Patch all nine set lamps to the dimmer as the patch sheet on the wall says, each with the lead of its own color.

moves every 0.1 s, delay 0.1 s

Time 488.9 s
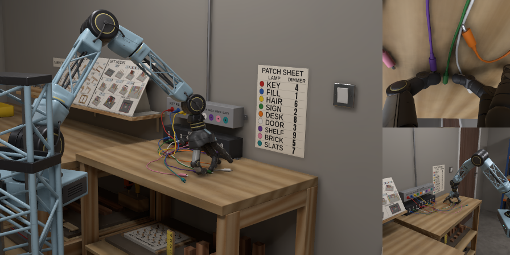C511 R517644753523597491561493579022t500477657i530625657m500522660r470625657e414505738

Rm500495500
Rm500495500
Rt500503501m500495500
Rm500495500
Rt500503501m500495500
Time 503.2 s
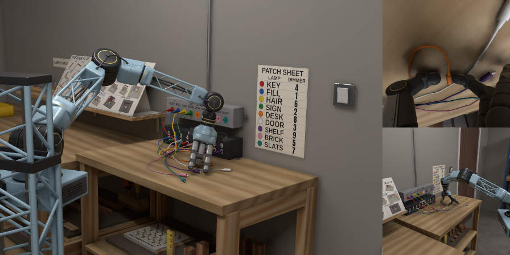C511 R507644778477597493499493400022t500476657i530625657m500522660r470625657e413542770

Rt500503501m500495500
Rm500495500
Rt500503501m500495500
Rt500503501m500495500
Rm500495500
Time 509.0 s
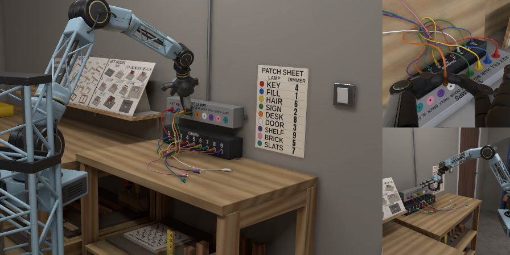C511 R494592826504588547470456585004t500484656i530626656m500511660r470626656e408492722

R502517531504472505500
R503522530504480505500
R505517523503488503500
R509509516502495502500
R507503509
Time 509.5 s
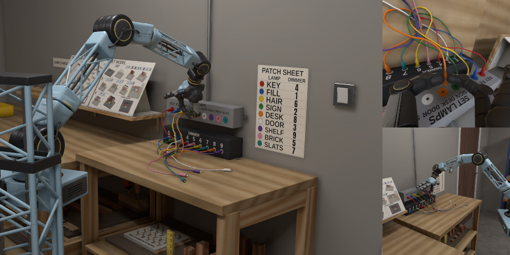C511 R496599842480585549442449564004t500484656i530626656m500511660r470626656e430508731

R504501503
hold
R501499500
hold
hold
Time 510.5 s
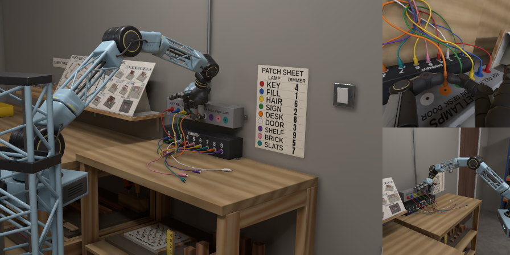C511 R500602846474585545446449567004t500484656i530626656m500511660r470626656e436519738

R507501505
R506501504
R505499505
R506500505
R507500506
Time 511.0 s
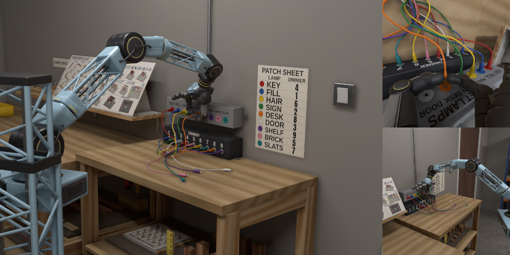C511 R503602849473586544446449567004t500484656i530626656m500511660r470626656e439523741

R508500507
R509500507500501500500
hold
hold
hold
R504500503
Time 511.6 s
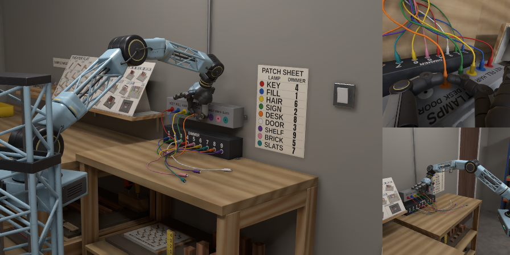C511 R504602850473586544447449567004t500484656i530626656m500510660r470626656e440525741

R503500502
hold
R503500502
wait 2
R503500502500500500500t500511494m500480488
Rt500501500m500499500
R502501502t500499500m500500501
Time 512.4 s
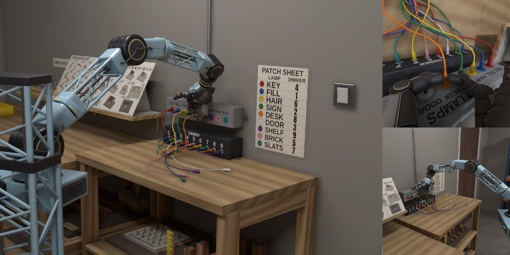C511 R504602850473586544447448567004t500483657i530626656m500511660r470626656e440525741

Rm500501500
R499502502t500499499
Rt500498500m500500499
Rt500495500m500504499
Rt500490501m500511499r500499500
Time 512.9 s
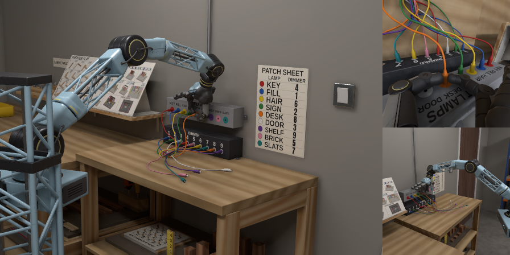C511 R504602850473586545447449567008t500481656i530626656m500512660r470626656e440525741

Rt500490501i500499501m500512500r500499501
Rt500496501m500506500
Rt500501501m500501501
R501500499t500503501
R501495494
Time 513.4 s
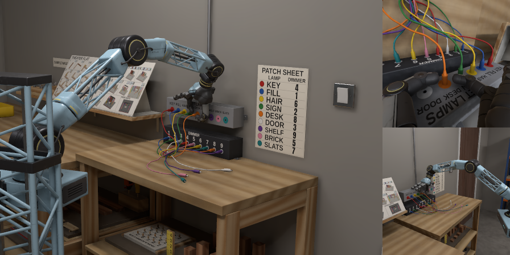C511 R504603850473586544447448567025t500474657i530625656m500522660r470625657e440525741

R500486485
R501484472499503498500
R504493458497509496500
R508504450496513495500
R511511446495515494500e474466478
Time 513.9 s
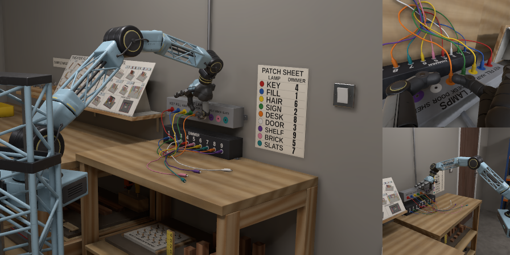C511 R505599836480587545451452573023t500476658i530625656m500522660r470625657e432510731

R515514446494516494500e475473483
R516514448493516494500
R519515448492516494500
R519515448492516494500
R520515449491516494500
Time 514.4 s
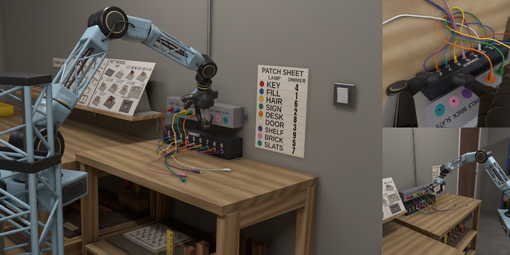C511 R514607806502593537472465589023t500476658i530625656m500522660r470625657e422499723

R521515449491516494500
R523516451491516495500
R525516451491517496500
R526516453490517496500e496506514
R525517454490516496500e498509518
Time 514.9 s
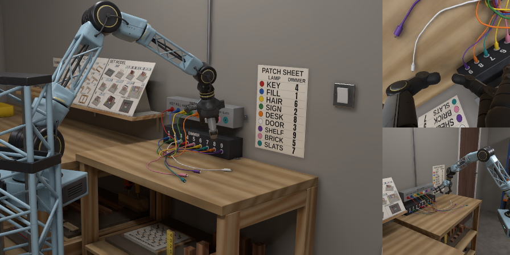C511 R525614781517596522496478598023t500476658i530625656m500522660r470625657e419497723

R522520459491514497500e503512518
R519525466493511498500e507515517
R513529477495508499500
R507529489497504499500
R503521497
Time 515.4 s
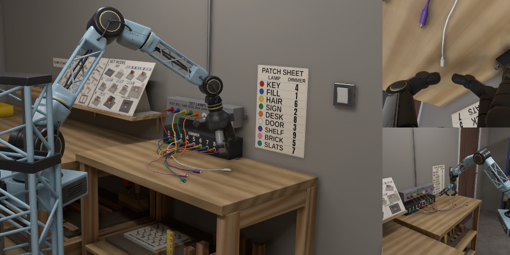C511 R535628759524597504519492598023t500476658i530625656m500522660r470625657e422504732

R501510500499500499500
hold
hold
hold
R500508500
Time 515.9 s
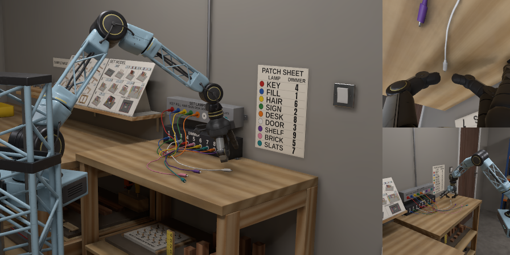C511 R536632759525597502519493598023t500476658i530625656m500522660r470625657e423506733

R501516500500499501500
R501520500
R501519500500499500500
R499515501
R500512500
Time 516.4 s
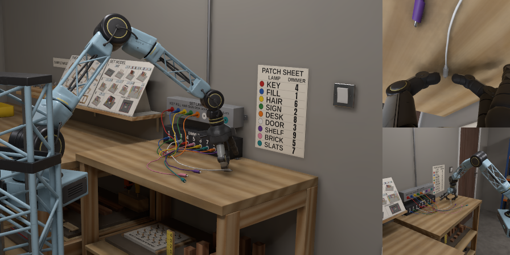C511 R536640759524597503518493598023t500476658i530625656m500522660r470625657e426509734

R500510499
R500508499
R500505500
hold
hold
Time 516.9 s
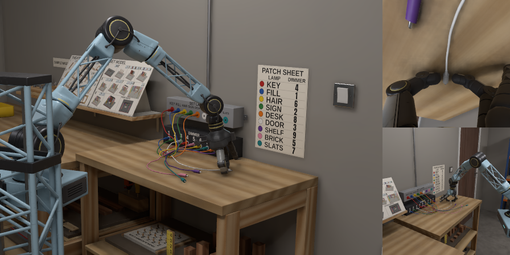C511 R536644759524597502518493598022t500476657i530625656m500522660r470625657e428510735

Rm500498500
Rt500503501m500495500
Rm500495500
Rt500503501m500495500
Rt500503501m500495500
Rt500503501m500495500
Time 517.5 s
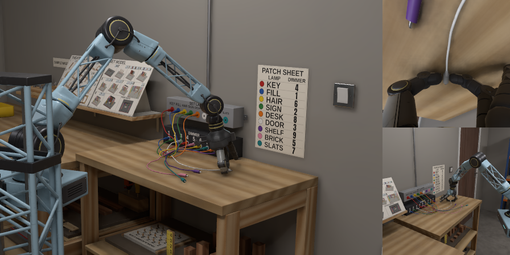C511 R536644759524597502518493598013t500479657i530625656m500516660r470625657e428510735

Rt500503501m500495500
Rt500503501m500495500
Rt500499500m500499499
Rt500507496i500496503m500486491r500498502
Rt500516490i500493506m500474480r500494505
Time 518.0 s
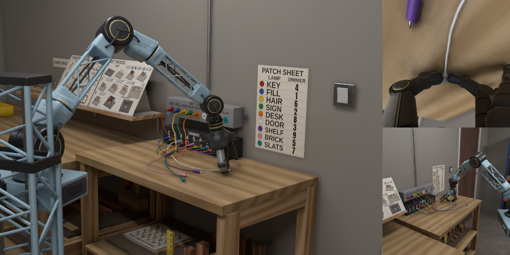C511 R536644759524597502518493598006t500481657i530624657m500511660r470625657e428510735

Rt500522486i500493506m500467473r500492507
Ri500492506r500492506
Rt500523486i500492506m500466473r500492506
Ri500492506r500492506
Ri500492505r500492505
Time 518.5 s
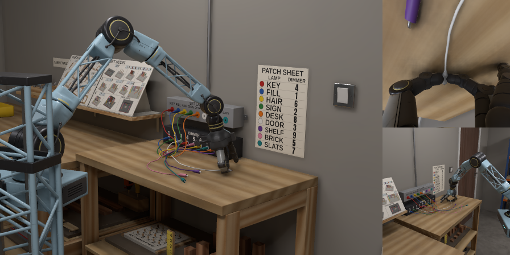C511 R536644759524597503518492598004t500483657i530616664m500510660r470613667e428510735

R499502500i500492505r500492505
Ri500507494r500510492
Ri500514488r500519485
Ri500515487m500465471
Ri500509493
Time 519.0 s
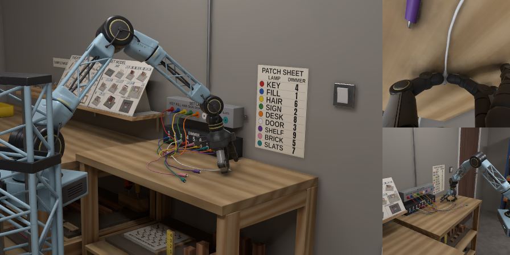C511 R536644759524597503518492598004t500483657i530626655m500511660r470623658e428510735

Ri500501499
Ri500497503
hold
hold
hold
hold
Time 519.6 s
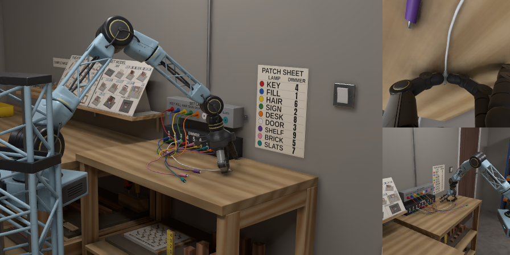C511 R536644759524597503518493598004t500483657i530623658m500511660r470626656e428510735

R499491500
R499480500
R500466500
R499458503501499500500e485485491
R494455512502495500500
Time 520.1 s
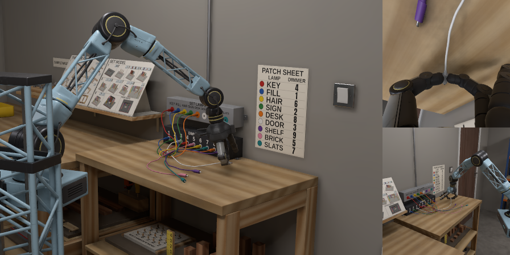C511 R536631760524597504517492598004t500483657i530623658m500511660r470626656e423505732

R487457522504491500500
R480464532507487501500
R476471540509484502500
R473474545509482502500
R472474547509482503500
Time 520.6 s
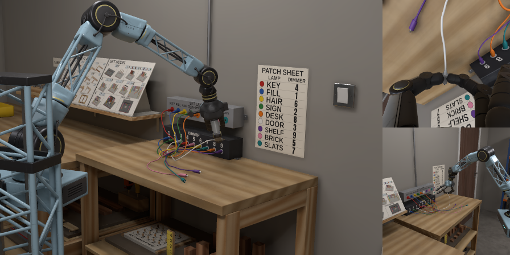C511 R525613778520596521492480598004t500483657i530623658m500511660r470626656e417496721

R473473546510481504500
R474474546510481504500e503497492
R474474546509481505500
R472474547509481506500
R475476546509482506500
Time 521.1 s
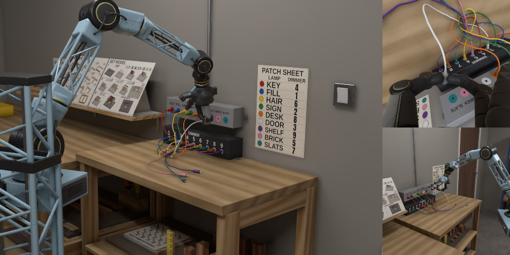C511 R510598804502591540462464585004t500483657i530623658m500511660r470626656e419494717

R477480545508482506500
R481492544507484506500
R488505541506487506500
R496515536505490505500
R501519530504493503500
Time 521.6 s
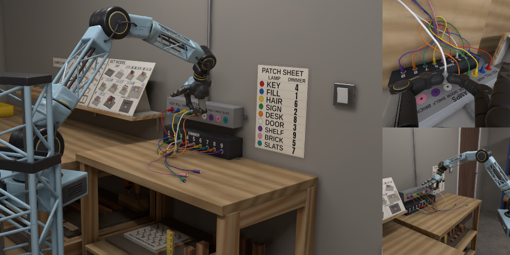C511 R502595827482586548445451567004t500483657i530623658m500511660r470626656e429503724

R506515521
R508507512
R506502506501500501500
R503501503
hold
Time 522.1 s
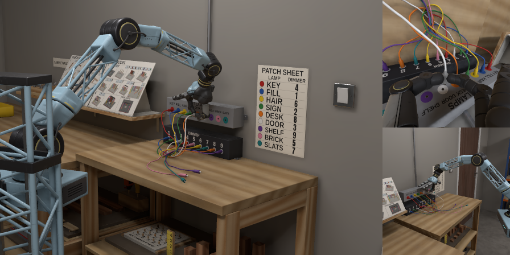C511 R505599834479584549444448564004t500483657i530623658m500511660r470626656e434510729

hold
hold
hold
hold
R504503504500500499500
R508507509e503509510
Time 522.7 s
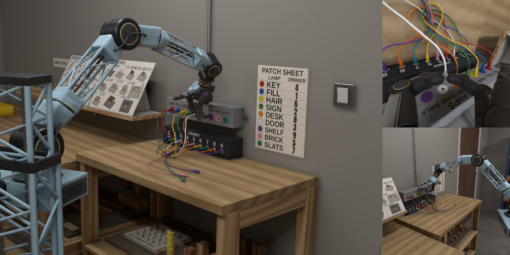C511 R506599835480584550443448564004t500483657i530623658m500511660r470626656e435510729

R509508510500501499500
R508505508
R507501506
R506501506
R505500506
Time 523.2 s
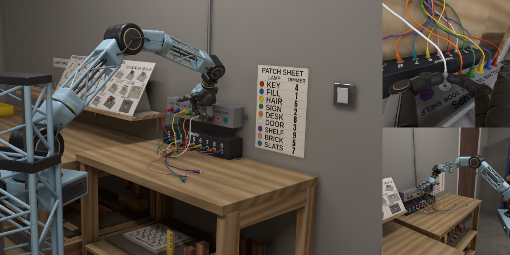C511 R510602839481585550443449565004t500483657i530623658m500511660r470626656e437515733

R505499504
R505500504
R507500505
R508499506
R508499506
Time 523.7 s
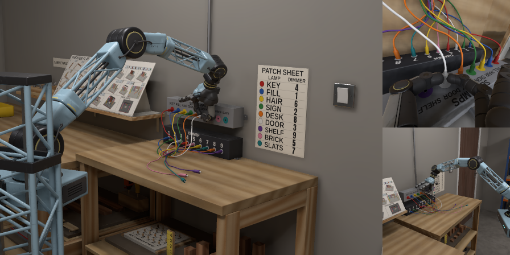C511 R512602841480585549443449565004t500483657i530623658m500510660r470626656e440519735

R506499504
hold
R504498502
R503498501
hold
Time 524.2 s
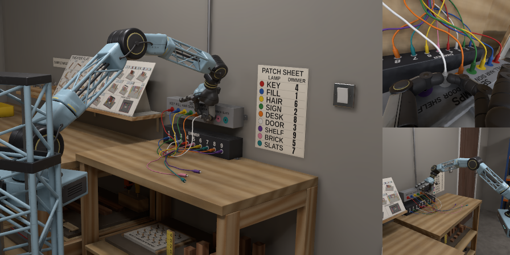C511 R512602842480585550443449565004t500483657i530623658m500510660r470626656e440519735

R502498500
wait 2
Rt500517489i500502498m500472479
Rt500506497i500501499m500489494
Rt500499500i500501500m500499500
Ri500501499m500501500
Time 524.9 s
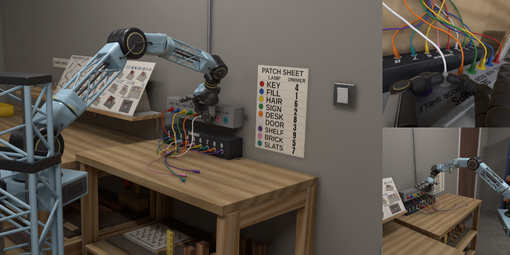C511 R512602841481585550443449565005t500482658i530622659m500511661r470626656e440518735

Rt500499500
Rt500499500i500501500m500501500
R499501501t500496500i500499501m500503500
Rt500493500i500501500m500509499
Rt500493500m500512499r500499501
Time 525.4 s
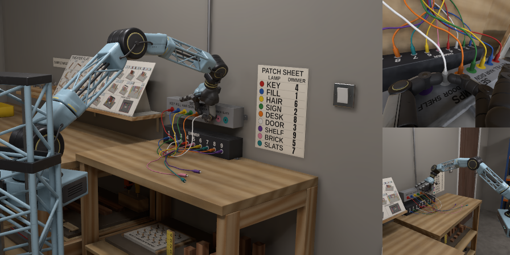C511 R513602842481585550443449565013t500479657i530622659m500515660r470626656e440519735

Rt500496500i500502498m500508499
Rt500499500m500503500
R501499499
R501498498t500501501
R500490490
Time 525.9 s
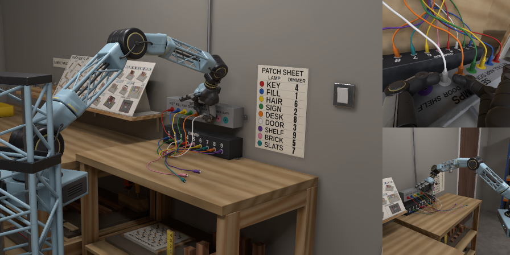C511 R513602841481585550443449565024t500475657i530625657m500522660r470625656e440518735

R500484480499502500500
R499489467498509498500
R497502459496516496500
R494510452494521495500
R494514446492525494500e455466484
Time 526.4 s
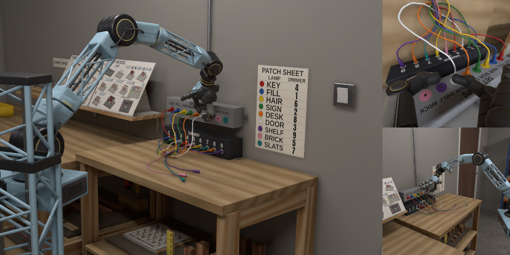C511 R512600823495587548457455578023t500476658i530624657m500522660r470625656e428503725

R494516443491526495500e455472488
R494517444490526496500
R496517444489526496500
R496517444489526497500
R495517444489526498500
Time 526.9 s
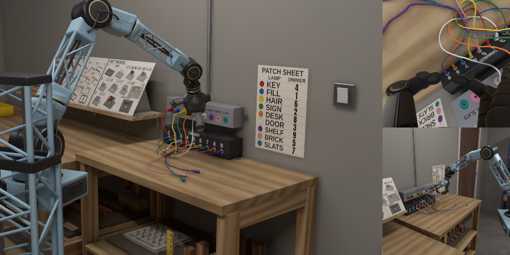C511 R509610792520593529498470596023t500476658i530624657m500522660r470625657e407491720

R495518444489526499500
R496518445489526500500e475502517
R496517445489526501500
R497521451490523502500
R498527461491519502500
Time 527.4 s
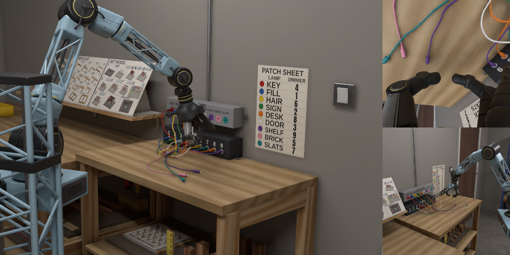C511 R506620762526597502543487589023t500476658i530624657m500522660r470625657e397491726

R499530475494513501500
R499530488496506501500
R500521495
R501509499499500500500
hold
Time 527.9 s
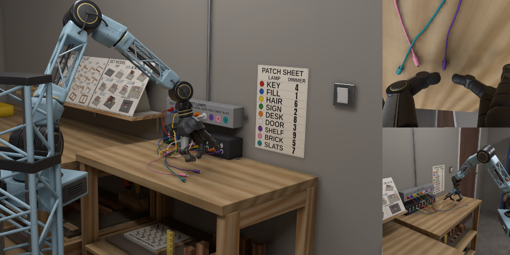C511 R505632754524597493554493584023t500476658i530624657m500522660r470625657e399497734

hold
R500500500
hold
R500502500
R500510500500502500500
R500517499
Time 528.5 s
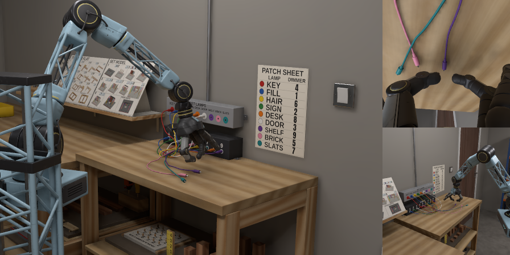C511 R505633754524597493554493584023t500476658i530624657m500522660r470625656e400498735

R500520499500502500500
R500518499
R500515500
R500512500
R500510500e503505505
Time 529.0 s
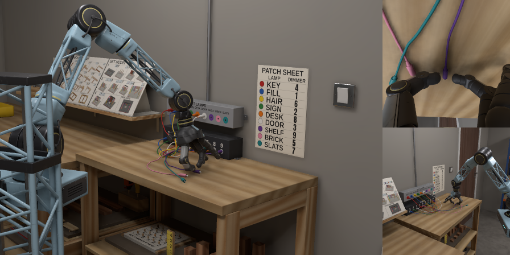C511 R505642754524597492556493582023t500476658i530624657m500522660r470625657e403501738

R500508500e502504505
R499504500e501502502
Re501501500
R500502501
hold
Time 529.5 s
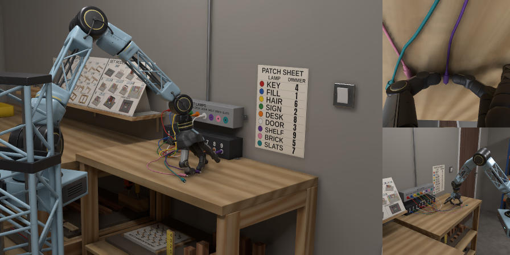C511 R505644754523597492556493583022t500477657i530624657m500522660r470625657e404502739

Rt500500501m500498500
Rt500503501m500495500
R500502501501500500500
Rt500503501m500495500
Rt500503501m500495500
Rm500495500
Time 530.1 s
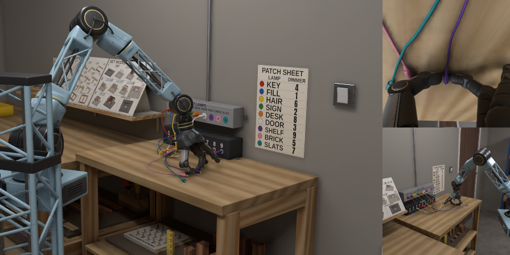C511 R505644754523597493556493583013t500480657i530624657m500516660r470625657e404502739

Rt500503501m500495500
Rt500503501m500495500
Rt500499501m500499500
Rt500507496i500496503m500486491r500496503
Rt500516490i500493506m500473480r500494505
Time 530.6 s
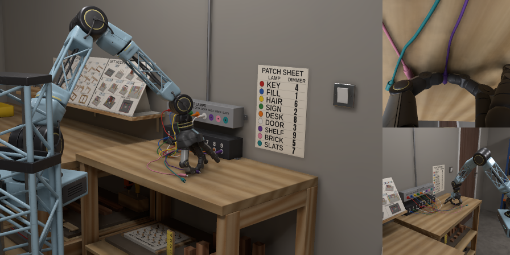C511 R505644754523597493556493583006t500482657i530623658m500511659r470624657e404502739

Rt500522486i500492506m500467473r500492506
Rt500521486i500492506m500468474r500492506
Rt500523485i500492506m500466473r500492506
Ri500492505r500492505
Ri500492505r500492505
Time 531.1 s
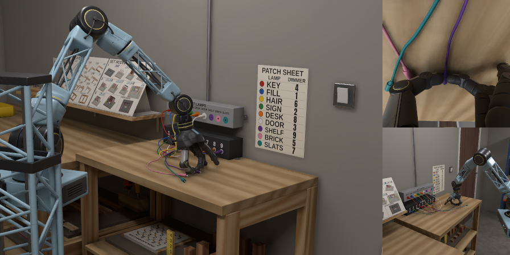C511 R505644754523597494556492582005t500483657i530615664m500511660r470612666e404502739

Ri500492505r500492505
Ri500508494r500508495
Ri500516487r500515490
Ri500516486r500515489
Rt500522485r500511491
